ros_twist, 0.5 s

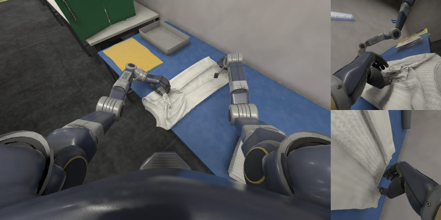R 729 -429 43, 20 -66 -73, 90 42 -13, 34, tips 15 22 125, 21 71 126, 4 71 126, -13 72 121, -27 74 109. L 507 8 54, -37 -57 -73, 13 75 -65, 34, tips 15 -22 125, 21 -71 125, 4 -72 125, -13 -72 122, -28 -74 110. Base. Head 0 62. Camera 99 -1 601, 47 0 -88, 0 -100 0

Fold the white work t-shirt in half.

right_twist: {linear: {x: 0.004, y: 0.043, z: 0.044}, angular: {x: 0.13, y: -0.07, z: -0.07}}
right_gripper: {position: 0.039}
right_thumb: {thumb_x: 0.000, thumb_y: -0.002, thumb_z: 0.000}
right_index: {index_x: 0.000, index_y: 0.005, index_z: 0.000}
right_middle: {middle_x: 0.000, middle_y: 0.004, middle_z: 0.000}
right_ring: {ring_x: 0.000, ring_y: 0.003, ring_z: 0.000}
right_little: {little_x: 0.000, little_y: 0.003, little_z: 0.000}
left_twist: {linear: {x: 0.028, y: 0.038, z: 0.041}, angular: {x: 0.20, y: 0.01, z: 0.07}}
left_gripper: {position: 0.041}
left_thumb: {thumb_x: 0.000, thumb_y: 0.004, thumb_z: 0.000}
left_index: {index_x: 0.000, index_y: -0.006, index_z: 0.000}
left_middle: {middle_x: 0.000, middle_y: -0.003, middle_z: 0.000}
left_ring: {ring_x: 0.000, ring_y: -0.006, ring_z: 0.000}
left_little: {little_x: 0.000, little_y: -0.004, little_z: 0.000}
cmd_vel: {linear: {x: 0.000, y: 0.000}, angular: {z: 0.000}}
head: {pan: 0.00, tilt: 0.00}
